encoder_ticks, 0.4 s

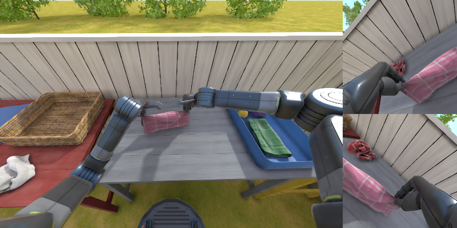R joints 96 35 -104 101 46 -53 70, 569 -82 942, 16 5 -99, 95 26 17, 0, tips 16 37 126, 22 51 126, 5 51 126, -13 47 122, -28 49 110. L joints 38 17 -30 116 3 -101 40, 519 149 947, 17 2 -98, -97 -16 -17, 0, tips 18 -43 125, 23 -56 127, 5 -46 123, -13 -47 122, -28 -49 109. Torso joints 291. Base. Head 0 43. Camera 96 -1 1383, 70 0 -71, 0 -100 0
3136,2444,869,3198,2571,1440,2849,0,16,37,126,22,51,126,5,51,126,-13,47,122,-28,49,110,2484,2240,1709,3363,2085,895,2501,0,18,-43,125,23,-56,127,5,-46,123,-13,-47,122,-28,-49,109,291,0,0,2048,2048,2537

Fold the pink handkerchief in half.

3153,2451,867,3218,2534,1384,2922,0,19,76,106,18,29,115,5,41,120,-13,47,122,-28,50,110,2523,2244,1722,3304,2147,980,2434,0,19,-77,105,19,-31,116,5,-41,121,-13,-47,122,-27,-50,109,290,0,0,2048,2048,2537
